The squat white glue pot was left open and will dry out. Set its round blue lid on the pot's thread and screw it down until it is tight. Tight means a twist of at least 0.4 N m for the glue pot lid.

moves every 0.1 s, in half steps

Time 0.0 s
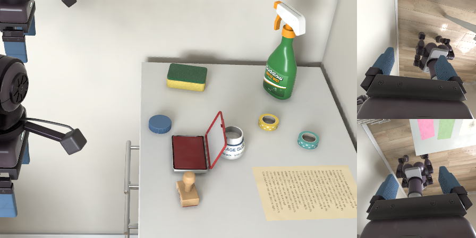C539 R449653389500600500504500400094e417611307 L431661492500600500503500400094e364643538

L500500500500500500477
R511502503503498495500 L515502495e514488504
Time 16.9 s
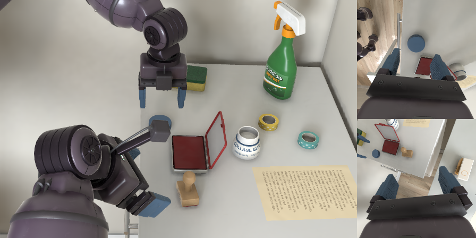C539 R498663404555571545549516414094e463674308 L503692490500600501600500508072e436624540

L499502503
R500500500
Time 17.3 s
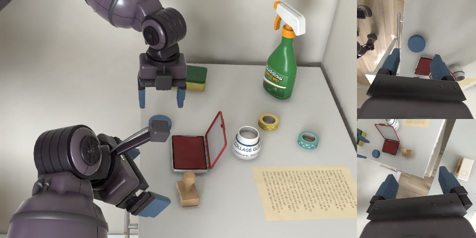C539 R498663404555571544549516414094e463674308 L503692491500600501600500509072e435624540

L500526500
L500550500
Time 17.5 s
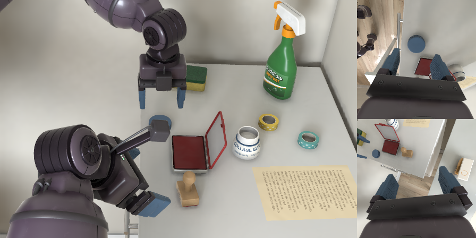C539 R498663404555571544549516414094e463674308 L503692491500600501600500509072e436625540

L500562500
L502556499
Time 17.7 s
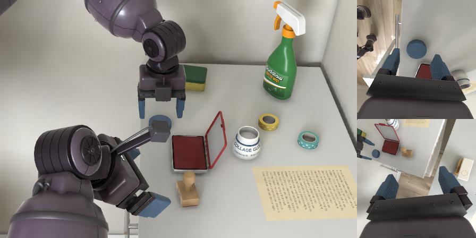C539 R498664404555571544549516414094e463674308 L503701491499600501600501509072e437627540

L502542499
L500530500
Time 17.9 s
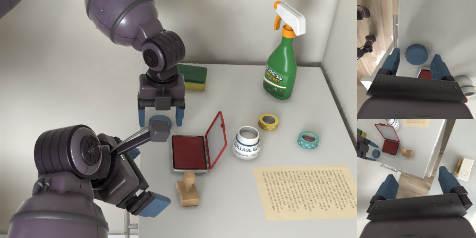C539 R498663404555571544549516414094e463674308 L503705491499600501600500509072e439629539

L500516500
hold
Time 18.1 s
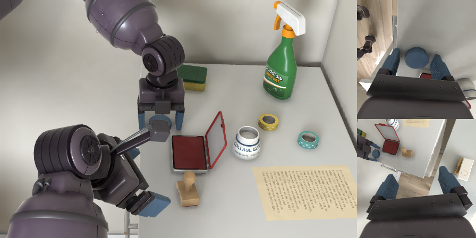C539 R498663404555571544549516414094e463674308 L503708491499600501600500509072e439630539

L500500500
L500500500500500500460
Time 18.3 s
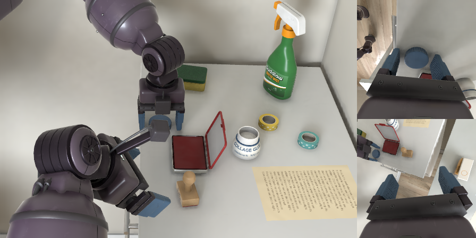C539 R498663404555571544549516414094e463674308 L503708491500600501600500509072e439630539

L500500500500500500460
L500500500500500500460
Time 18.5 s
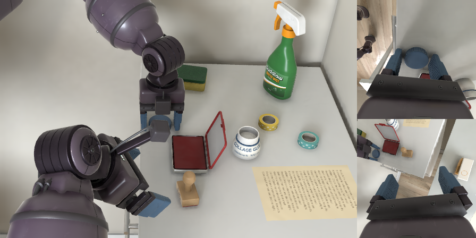C539 R498663404555571544549516414094e463674308 L503708491500600501600500509063e439630539

L500500500500500500460
L500500500500500500460
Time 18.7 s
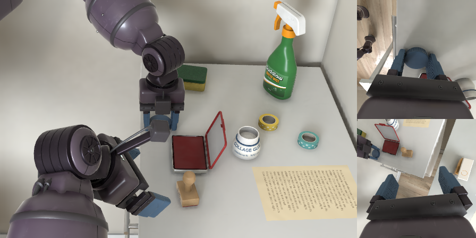C539 R498663404555571544549516414094e463674308 L503708491500600501600500509050e439630539

L500500500500500500490
L500500500500500500490
L500500500500500500490
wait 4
L500476500e496488499
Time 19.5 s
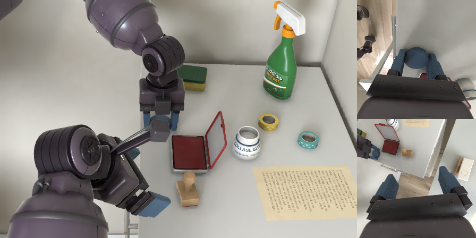C539 R498663404555571544549516414094e463674308 L503708491500600501600500509050e439630539

L500450500e488476502
L497426499e484472503
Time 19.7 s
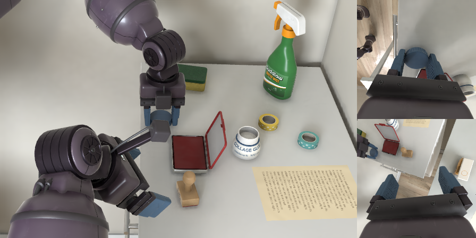C539 R498663404555571544549516414094e463674308 L503702491500600501600500509050e438627539

L499414498e484474503
L515408495e494472494
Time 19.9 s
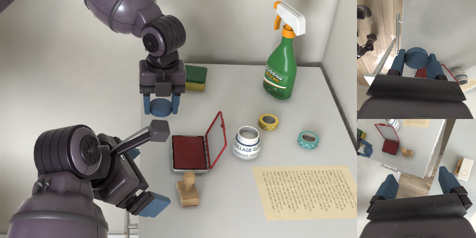C539 R498663404555571544549516414094e463674308 L503693490500600501600500509050e436624540

L534414487
L562446476
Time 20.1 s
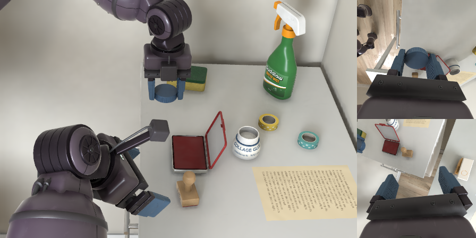C539 R498663404555570544549516414094e463674308 L505686490500600501600500509050e437622538

L586478468
L595496463
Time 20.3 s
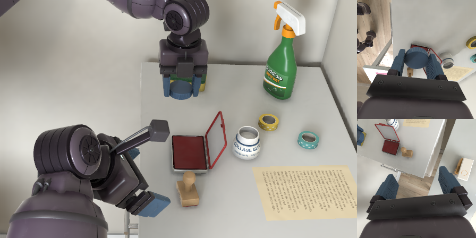C539 R498663404555571544549516414094e463674308 L516681486499600501600501509050e444621531

L597498463e569508419
L595500463499500498500e565512414
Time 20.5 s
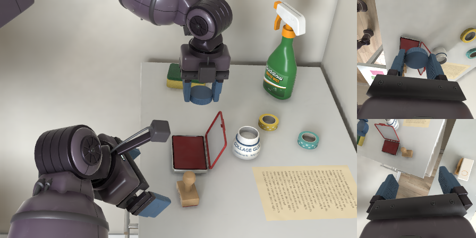C539 R498663404555571544549516414094e463674308 L526681482499600501600501509050e451623522

L595502463e563522408
L590510467e561534407
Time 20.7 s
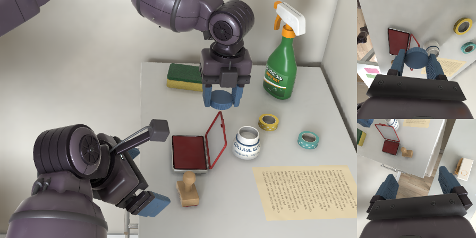C539 R498663404555570544549516414094e463674308 L534680479499600501600501509050e458625512

L581518470e553540410
L555530480e537538433
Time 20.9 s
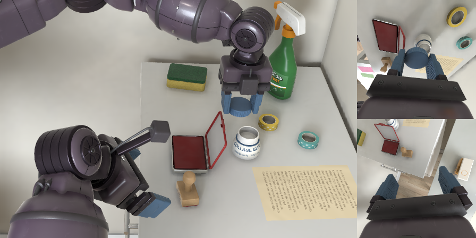C539 R498664404555571544549516414094e463674308 L544682476499600501600501509050e464629502

L530538488e522532464
L514536498499500498500e510522486
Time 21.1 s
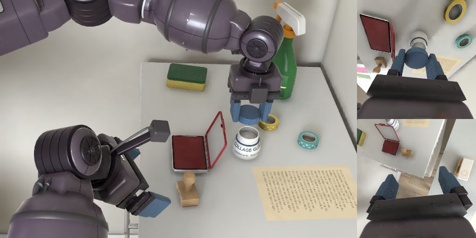C539 R498663404555571544549516414094e463674308 L549685474499600501600501509050e467633498

L506528500
L502512499
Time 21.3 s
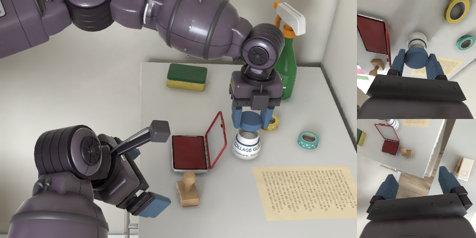C539 R498664404555571544549516414094e463674308 L550689473500600501600500509050e467634497

L498502501
hold
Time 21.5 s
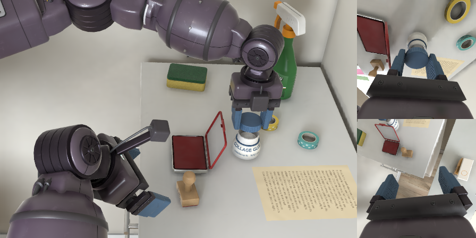C539 R498663404555570544549516414094e463674308 L550689473500600501600500509050e467634497

hold
hold
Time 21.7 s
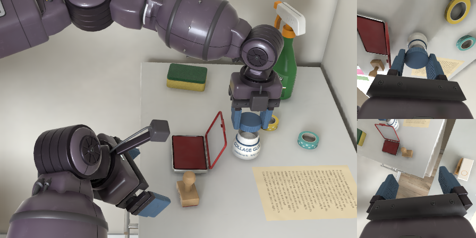C539 R498663404555571544549516414094e463674308 L550690473500600501600500509050e467634497

hold
hold
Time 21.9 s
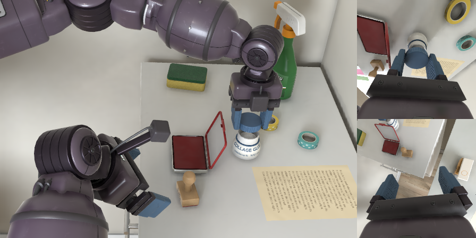C539 R498663404555571544549516414094e463674308 L550689473500600501600500509050e467634497

R512502505504496492500 L502512499
R524504509508490485500 L504524499
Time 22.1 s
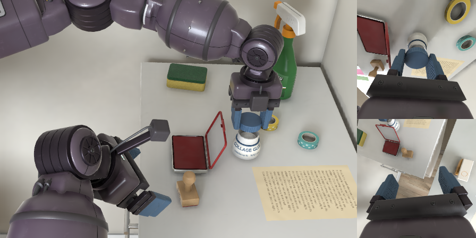C539 R499663404556569546550516415094e462674307 L550690473500600500600500509050e467635497

R535508512510488480500 L506532498
R542506514511486475500 L504528499
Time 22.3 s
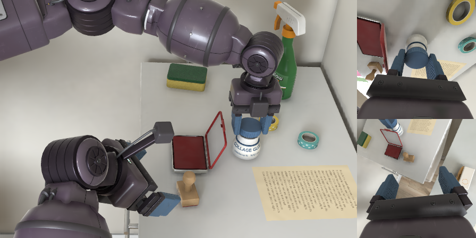C539 R502664405559563551555515418094e461677307 L550694473500600501600500509050e468637497

R547508516513486475500 L500522500
R550510518513486475500 L500520500
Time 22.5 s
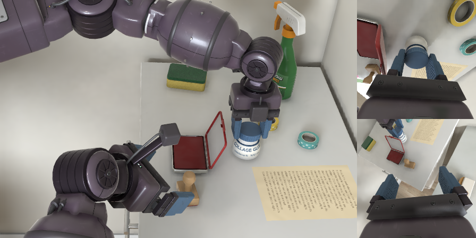C539 R508665407561555557561513422094e460681306 L550696473500600501600500509050e468638497

R550510518512486473500 L500524500
R545508517514486472500 L500530500500506500500
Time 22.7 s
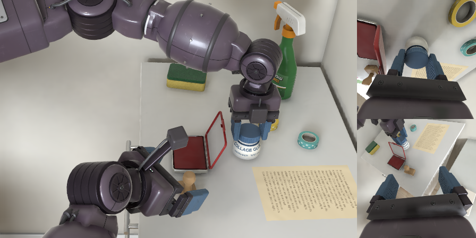C539 R513666409563545563566510426094e459684306 L550697473500600501600500509050e468639497

R540510514515484474500 L500532500501532502500
R536510514513484475500 L502532499501562502500e503514501
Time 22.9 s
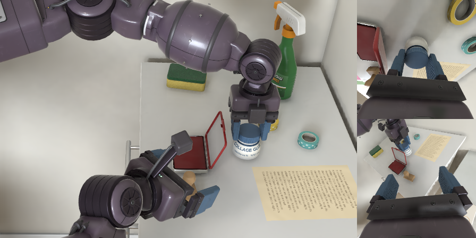C539 R517666411563536569571507430094e457687306 L550697473501600501600499499050e468639496

R531506511512488477500 L502532499501586502500e501512504
R524500509510490480500 L502532499500602500500e501516508
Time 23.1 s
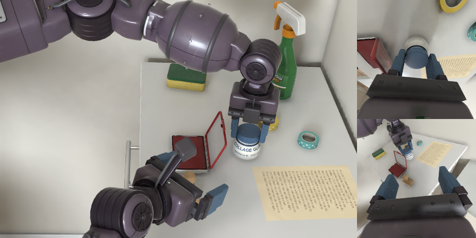C539 R520667412562527573575504434094e456690306 L550697473500600501595500469050e468640496

R519500507509492482500 L502532499500608500500e501518510
R514498504506494487500e500498494 L502532499500608500500e501518508
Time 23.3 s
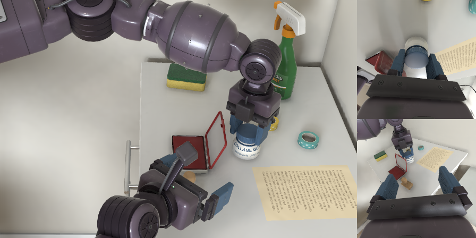C539 R521667413562522576577502436094e456692306 L550697473501600501582500443050e468640497

R509498501503496495500 L502532499502608499500e501516508
L502532499502608499500e501516508
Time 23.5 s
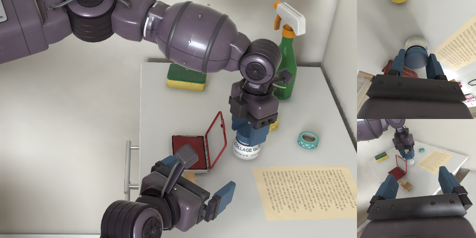C539 R522667413561518577579500438094e456691305 L550697473501600501544500410050e468641497

L502530499500608500500e501518508
L502530499500610500500e501518508
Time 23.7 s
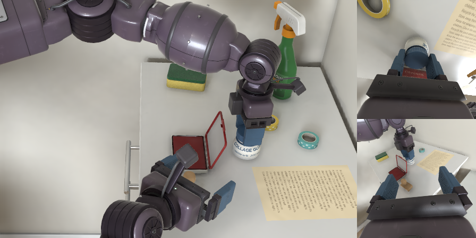C539 R522668413561518577579500438094e456691305 L550697473501600500506500400050e468642498

L502530499502610499500e500516506
L502530499502608499500e499516504
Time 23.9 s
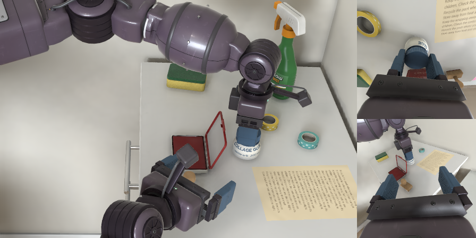C539 R522667413561518577579500438094e456691305 L550697473501600500466500406050e468642498

L502530499500608500500e501516504
L502530499502608499500e501516504
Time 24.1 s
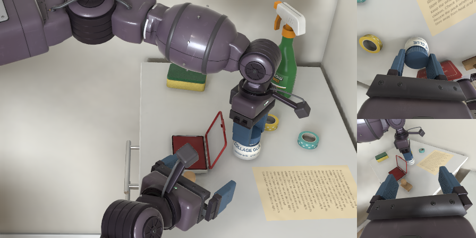C539 R522667413561518577579500438094e456690305 L550697473501600499432500427050e468643499

L502530499502608499500e501516504
L502530499502608499500e499516504
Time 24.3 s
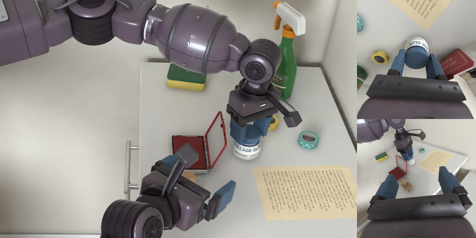C539 R522667413561518577579500438094e456691305 L550697473501600499413500450050e468644499

L502530499501610497500e500516506
L500530500501610497500e500514506
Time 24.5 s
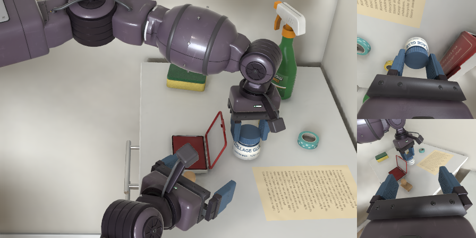C539 R522667413561518577579500438094e456690305 L550697473500600499401500488050e468644499

L501530502501608497500e500514506
L501530502502606499500e501516504
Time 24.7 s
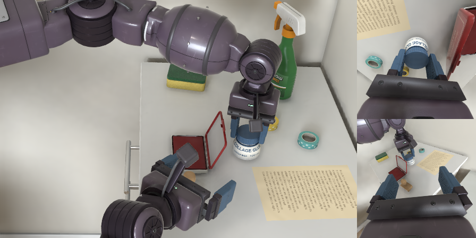C539 R522667413561518577579500438094e456690305 L550697473500600499407501538050e468645499

L501530502500600500500e501516504
L501528502500588500500
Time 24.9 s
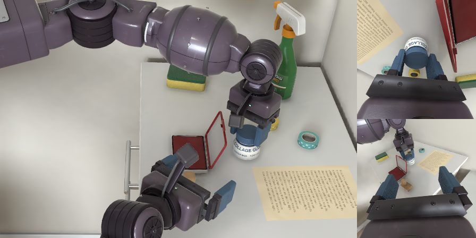C539 R522667413561518577579500438094e456690305 L550697473500600499427500569050e468645499

L501528502500568500500
L500528500500546500500
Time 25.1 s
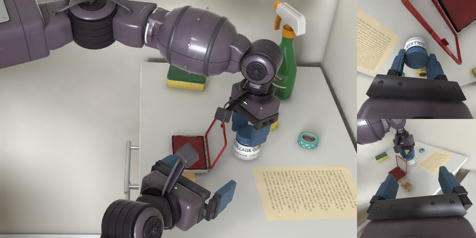C539 R522667413561518577579500438094e456690305 L550697473499600499448500585050e469646498

L500528500500524500500
L501528502
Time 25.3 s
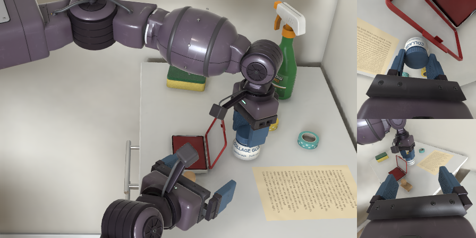C539 R522667413561518577579500438094e456690305 L550697473499600500456500590050e469646498

hold
hold
L501528502499502498500
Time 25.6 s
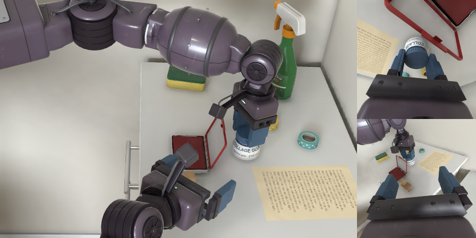C539 R522667413561518577579500438094e456690305 L550697473499600500457500590050e469646498

hold
R506506504
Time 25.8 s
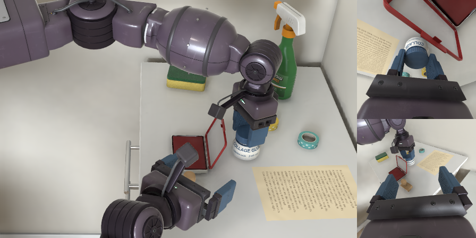C539 R522667413561518577579500438094e456690305 L550697473500600500457500590050e468646499

R508508504
hold
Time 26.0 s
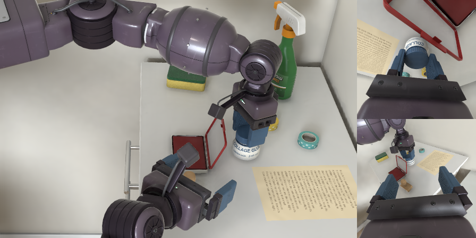C539 R523667413561518577579500438094e456691306 L550697473500600500457500590050e468646499

hold
L503524503
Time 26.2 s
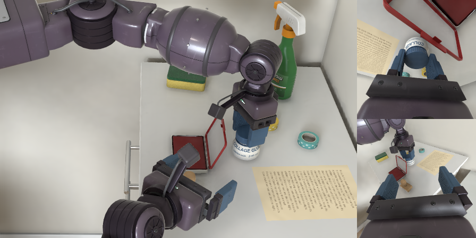C539 R523667413561518577579500438094e456691306 L550697473500600500457500590050e468646499

L501502504
L501472502
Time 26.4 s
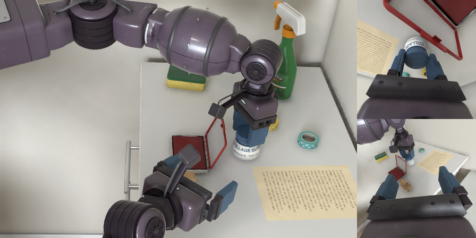C539 R523668413561518577579500438094e456691306 L550697473499600500457500591050e468646499

L501432502
L497398499500500500500e495448485
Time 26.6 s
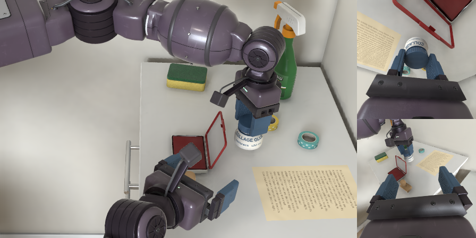C539 R523667413561518577579500438094e457691306 L551687473500600499457501591050e468643500

L496398495e496446476
L496410489e498456475
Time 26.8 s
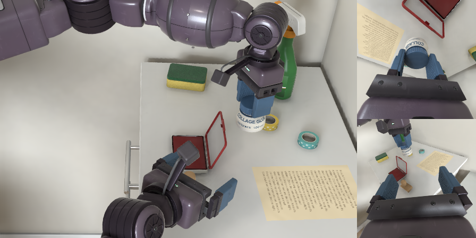C539 R523667413561518577579500438094e456690306 L550676472500600499457501590050e467636498

L492424467e500462475
R503504501 L483430440
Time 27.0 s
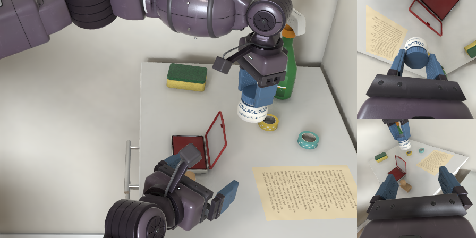C539 R523667414561518577579500438094e456691306 L549667468500600499457500590050e467632495

R508506512 L478456417
R521514527 L476488407
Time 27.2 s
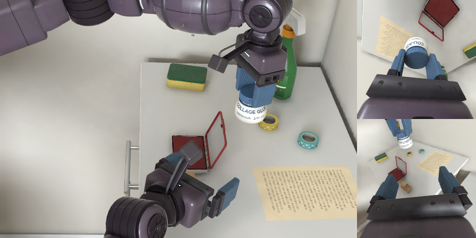C539 R524667415561518577579500438094e457690307 L546662458500600500457500590050e467628492

R534518540e520500538 L479506408
R537512543e526482536 L479504414
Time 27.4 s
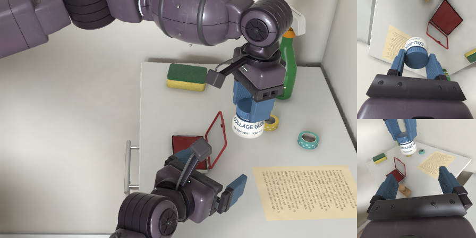C539 R529669420561518577579500438094e459691311 L544663448500600500457500590050e468628489

R529508537e522482531 L479498429
R522510531 L484504444
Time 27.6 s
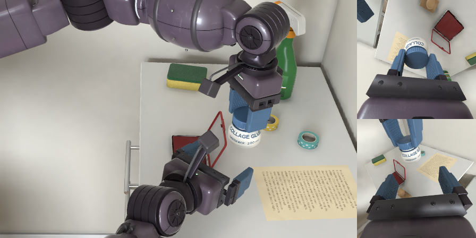C539 R531669424561518577579500438094e462688315 L542662441500600500457500590050e468627486

R519512521 L492508461
R513508515 L496504474
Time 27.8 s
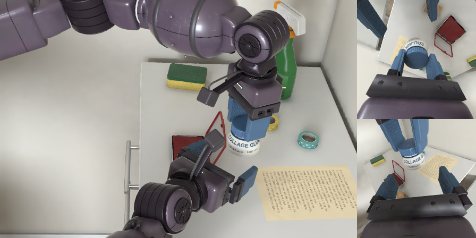C539 R533671426561518577579500438094e463688317 L541663437500600500457500590050e469628484

L496498489
hold
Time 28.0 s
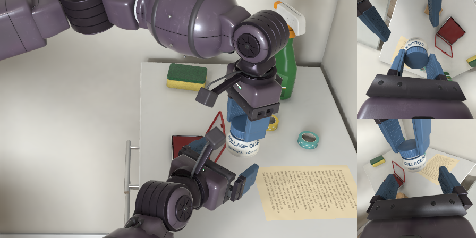C539 R533670427561518577579500438094e464688318 L540662436500600499457501590050e469628483

hold
hold
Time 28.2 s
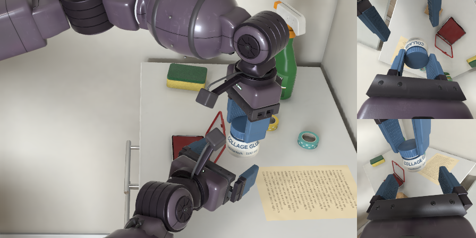C539 R533671426561518577579500438094e464688318 L541663436500600499457500590050e469628483

hold
R500500500
